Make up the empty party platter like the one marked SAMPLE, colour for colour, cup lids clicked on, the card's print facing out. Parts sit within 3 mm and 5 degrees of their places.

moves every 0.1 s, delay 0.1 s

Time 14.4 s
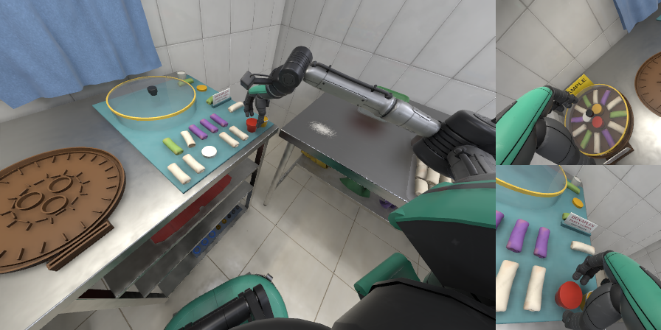C552 R514582367500600500457500591048t514515624i524578625m506578625r490542564l478540558e599541302 L366521230499600500571500429096t515512623i521394624m504394625r487393622l472396602e395532153 E474538

hold
Rr500499501
Rt501506500i500495500m500495500l501500500
Rt501511500i500489500m500489500
Rt500512500i500488500m500489500
Rt500511500i500489500m500489500
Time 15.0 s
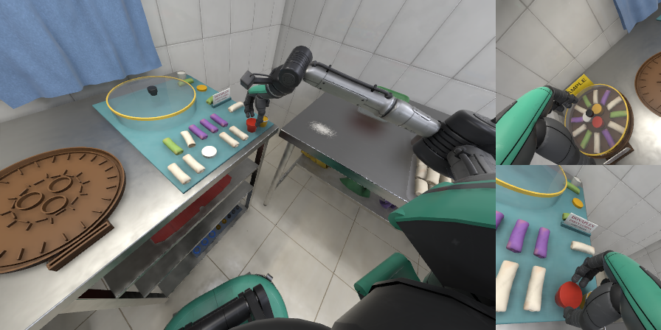C552 R514582367500600500457500591033t515522624i524570625m506570625r490540566l479539559e599541302 L366521230499600500571500429096t515512623i521394624m504394625r487393622l472396602e395532153 E474538

Rt500503500i500498500m500498500
Rt501516496i499492498m500492498r500500498l500500498
Rt500502500i500498500m500498500r500500501l500500501
Rt501507498i499496499m500496499r501500500l500499500
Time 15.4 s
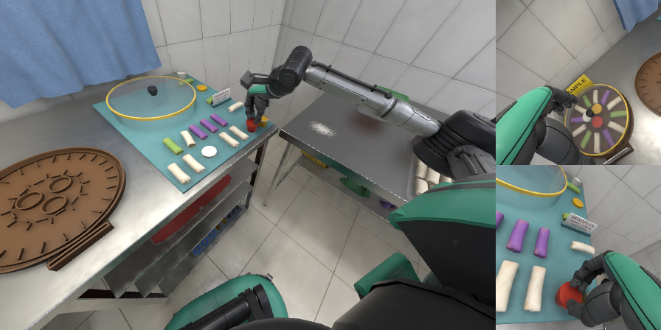C552 R514582367500600500457500591011t515535623i523561624m506561624r490540565l479539558e599541302 L366521230499600500571500429096t515512623i521394624m504394625r487393622l472396602e395532153 E474538

Rt502515494i499491497m499492497r500500498l500500498
Rt500501500i500499500m500499500r500500501l501500500
R501501500t500504499i500499500m500498500r500500499l501501499
R501503500t498488504i501506502m501506503r500500502l500500502
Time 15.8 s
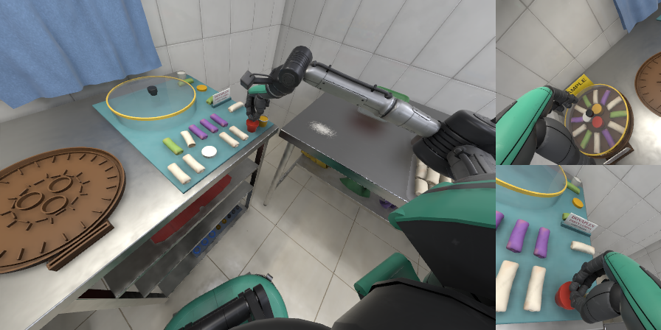C552 R514582367500600500457500591000t516542621i523557624m506557623r490540565l479539558e599541302 L366521230499600500571500429096t515512623i521394624m504394625r487393622l472396602e395532153 E474538

R500505500t499491503m500504502
R500507500
R500510500t500494501i501504501m500503501
R500513500t500494501m500504501
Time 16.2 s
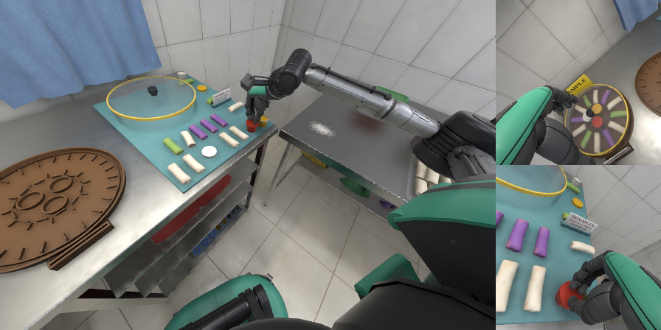C551 R514583368500600501457499590008t515536623i523559624m506559624r490540566l478539560e599541302 L366522230499600500571500429096t515512623i521394624m504394625r487393622l472396602e395532154 E474538

R500516500t500493502i501504502
R500517500t500493502i501505502m500505502
R501518500t500492502i501506502
Rt500491503i501507502m501505502
Ri501508502
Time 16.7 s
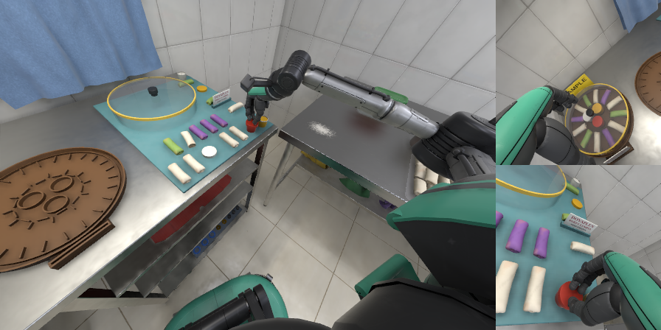C551 R514583368499600501457498590009t515535623i523558624m506560624r490540566l478539560e599541303 L366522230499600500571500429096t515512623i521394624m504394625r487393622l472396602e395532154 E474538

Rt500490503
Rt500489503i501509503m500505503
R501515500t500488503
R501509499
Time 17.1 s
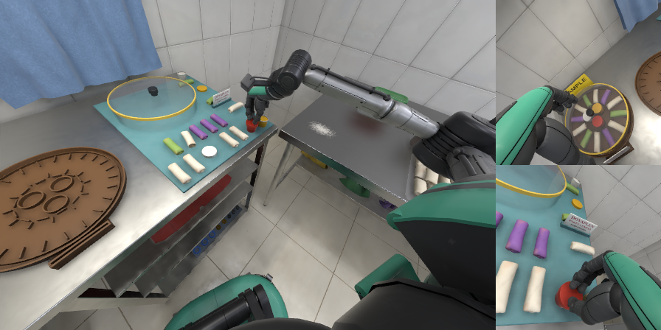C551 R514582368499600501457498590011t515535624i523560626m506562625r490540566l478539560e599541303 L366522230499600500571500429096t515512623i521394624m504394625r487393622l472396602e395532154 E474538

R501504499t500487502i502509501
R501501499t500488502
R500499500t500493500i501510500m500507501
Rt500496498i500513499m500513500
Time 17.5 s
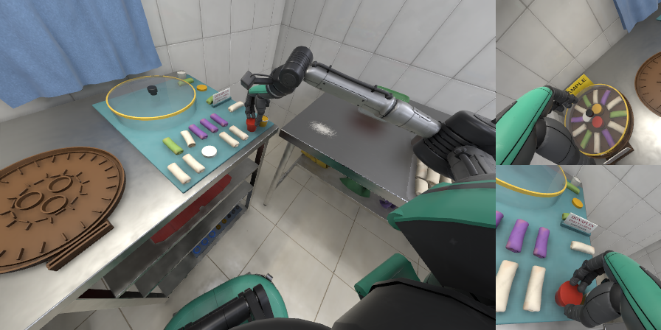C552 R514582367500600500458500591028t515523626i525568626m506564626r490540566l478539560e599541302 L366521230499600500571500429096t515512623i521394624m504394625r487393622l472396602e395532153 E474538

R499499501t500494498i499510499m500519499
Rt500492499i499507499m500513498
R500500501i499502500m500504499
R500501500m500498500
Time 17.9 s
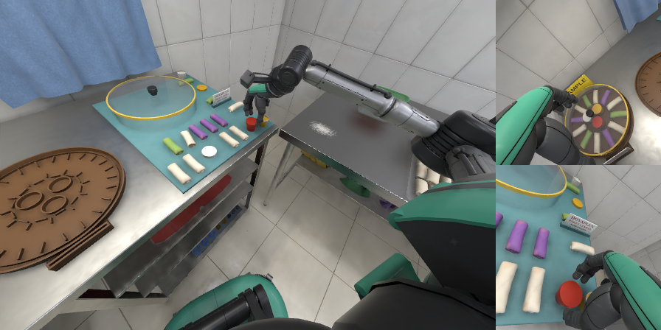C552 R514581367500600500458500591050t515516624i524580625m506582625r490540566l478539560e599541302 L366521230499600500571500429096t515512623i521394624m504394625r487393622l472396602e395532153 E474538

hold
R500501500
R500503500
R500506500
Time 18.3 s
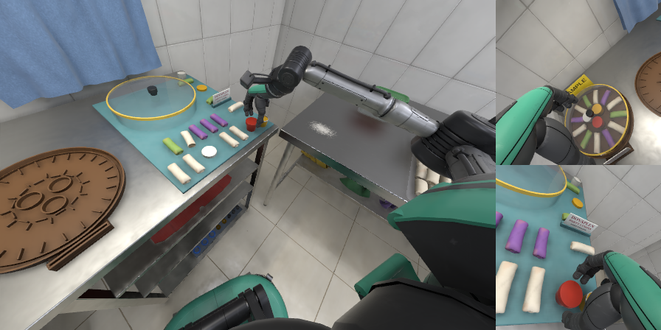C552 R514582368500600500458500591051t515514624i523580626m506580626r490540566l478539560e598541302 L366521230499600500571500429096t515512623i521394624m504394625r487393622l472396602e395532153 E474538

R500508500
R500508500
R500506499
hold
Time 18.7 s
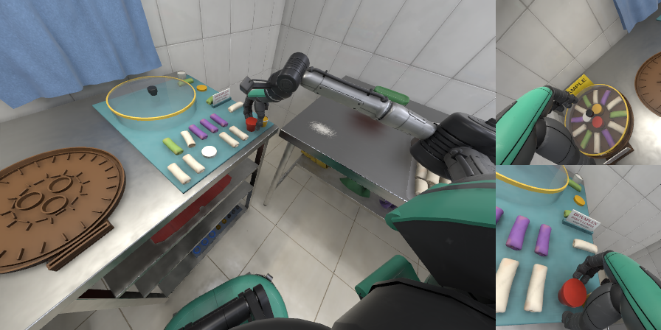C552 R514585367500600500457500590051t515514624i523580626m506580626r490540566l478539560e599542302 L366521230499600500571500429096t515512623i521394624m504394625r487393622l472396602e395532153 E474538

hold
R500500500t500503500i500497500m500497500
Rt500505500i500495500m500495500
Rt500505500i500495500m500495500
Rt500505500i500495500m500495500
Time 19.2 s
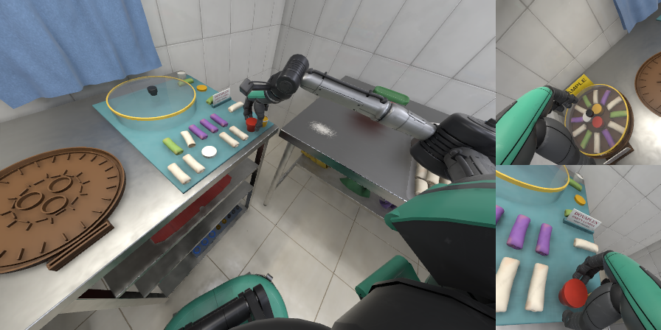C552 R514586367500600500457500591046t515516624i523577626m506577626r490540566l478539560e599542302 L366521230499600500571500429096t515512623i521394624m504394625r487393622l472396602e395532153 E474538

Rt500504500i500494500m500494500
Rt500501500i500499500m500499500
Rt500505499i500498499m500498499r500500499l501500499
Rt501510498i500497499m500497498r500500497l501500497
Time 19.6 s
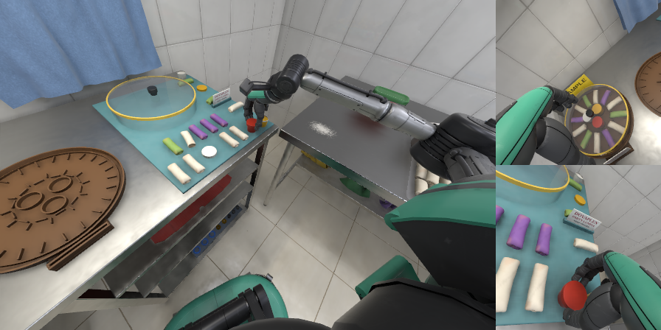C552 R514586367500600500457500591040t515518625i524573626m506573626r490540566l478539560e599542302 L366521230499600500571500429096t515512623i521394624m504394625r487393622l472396602e395532153 E474538

Rt501512498i499495499m500495498
R500497500r500500497l501500497
R500493500t501511498i499493499m500494499r500500497l501500497
R500489500r500500497
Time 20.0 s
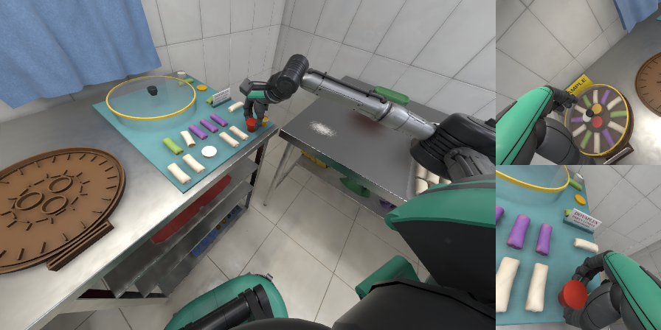C552 R514585367500600500457500591038t515520624i523573625m506573625r490540563l479539557e599542302 L366521230499600500571500429096t515512623i521394624m504394625r487393622l472396602e395532153 E474538

R500488500r500500497l500500498
R500492500r500500497l500500498
hold
hold
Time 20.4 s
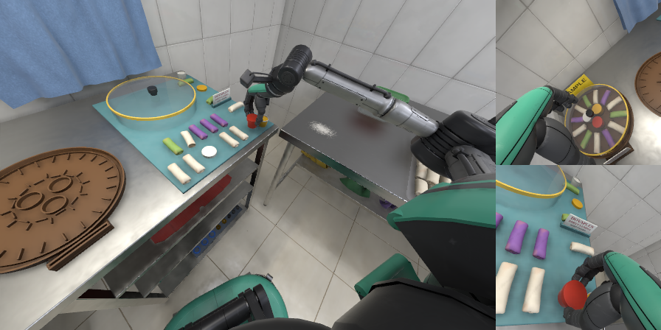C552 R514581367500600500458500591038t515520624i524573625m506573625r491540559l479539554e598541302 L366521230499600500571500429096t515512623i521394624m504394625r487393622l472396602e395532153 E474538

Rt501512498r499501498l500501499
R499499499
R493496494
R484492488500498500500r500502499l500501499
R471488479500496500500e487499510
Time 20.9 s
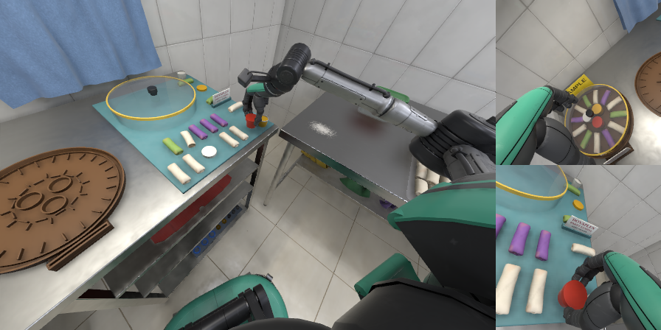C552 R512580366500600500457500590038t515520624i524573625m506573625r490541557l479540552e598541303 L366521230499600500571500429096t515512623i521394624m504394625r487393622l472396602e395532153 E474538

R461486472500495499500e479500515
R453487466500493499500e474504517
R448491463500491500500e468505518
R446494462500490500500e463505518
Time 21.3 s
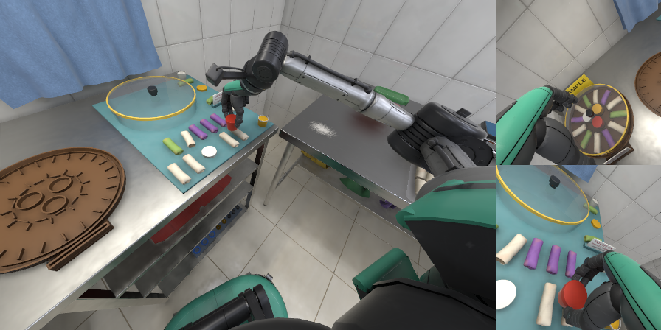C552 R494575353500600500449500586038t515520624i524573625m506573625r490542556l478541551e590542308 L366522230499600500571500429096t515512623i521394624m504394625r487393622l472396602e395532153 E474538

R446498461500489500500e459505517
R446499461500489500500e457505515
R446500461500488500500e454505512
R445499461500488501500e452503509
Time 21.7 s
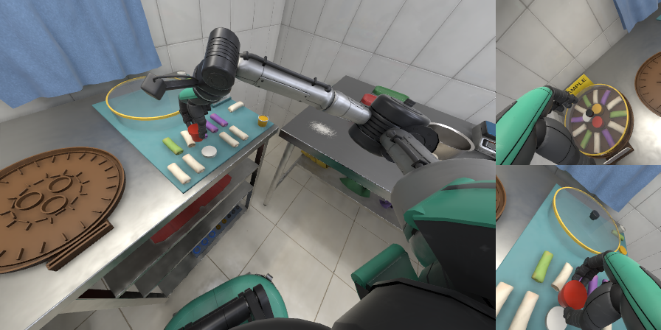C552 R470574337501600500436500577038t515520624i524573625m506573625r490542556l478541551e572544316 L366521230499600500571500429096t515512623i521394624m504394625r487393622l472396602e395532153 E474538

R445500461500487501500e450502506
R446501461500487500500e449502502
R446501461501488500500e448501498
R446501461501489501500e448500494
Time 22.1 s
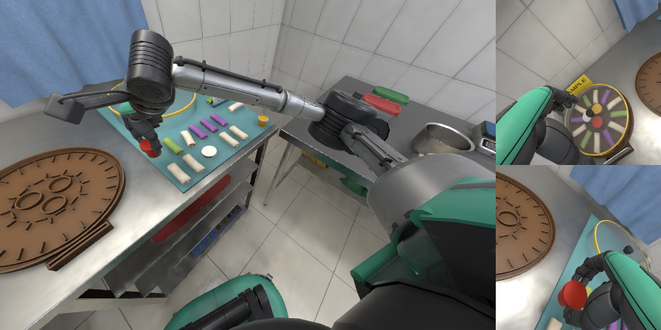C552 R446574320501600500423501563038t515520624i524573625m506573625r490542556l478541551e551545318 L366521230499600500571500429096t515512623i521394624m504394625r487393622l472396602e395532153 E474538

R446503461500489501500e449500490
R446505462500489501500e449499486
R446507463500490501500e450499482
R451507466500493501500e455500479
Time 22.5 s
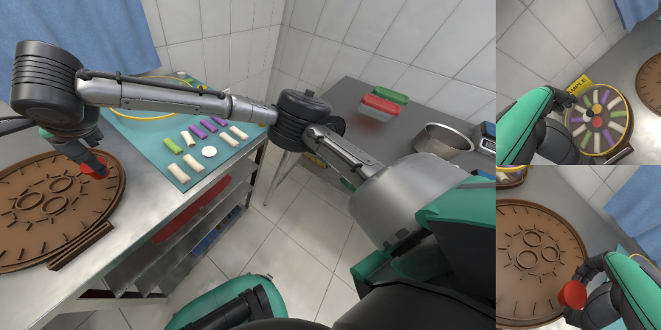C552 R420576301501600501412500548038t515520624i524573625m506573625r490542556l478541551e522544312 L366521230499600500571500429096t515512623i521394624m504394625r487393622l472396602e395532153 E474538

R457507470500495501500e462494480
R468506477500496502500e473486486
R479504485e483486491
R490501494500499501500e492491495
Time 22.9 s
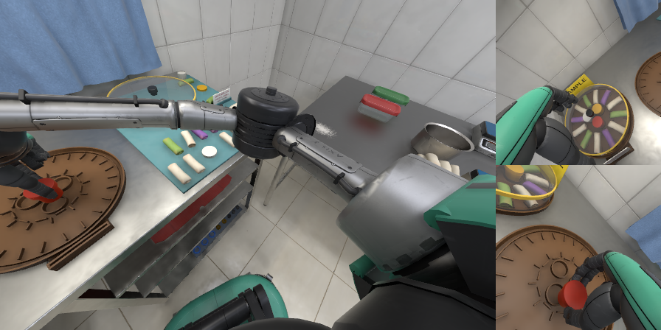C552 R406579291501600501410500543038t515520624i524573625m506573625r490542556l478541551e511541306 L366522230499600500571500429096t515512623i521394624m504394625r487393622l472396602e395532153 E474538

R497501499
hold
hold
hold
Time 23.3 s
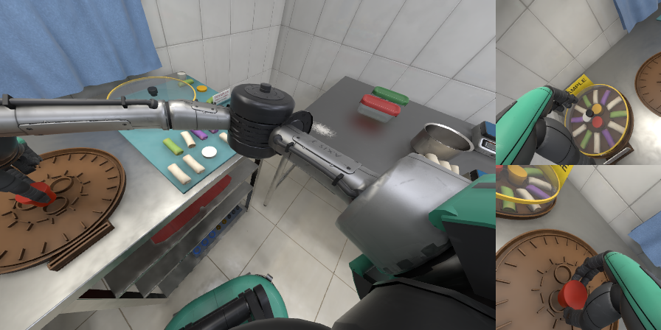C551 R404580290500600501409500542038t515520624i524573625m506573625r490542556l478541551e508539305 L365522230499600500571500429096t515512623i521394624m504394625r487393622l472396602e395532153 E474538

hold
R501504500
R501509500499500500500e502498502
R501512500e501496502
R500510500e501497502
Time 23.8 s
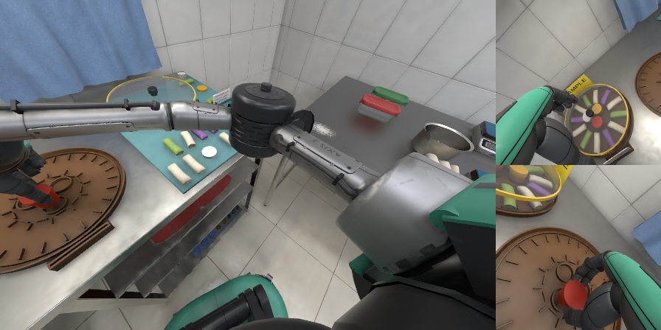C552 R404582290500600500409500542038t515520624i524573625m506573625r490542556l478541551e509539305 L366522230499600500571500429096t515512623i521394624m504394625r487393622l472396602e395532153 E474538

R501508500e501500501
R501505500t500509499i499495499m500496499
R500503500t500503500i500498500m500499500
R500504500t500499500i500501500m500501500
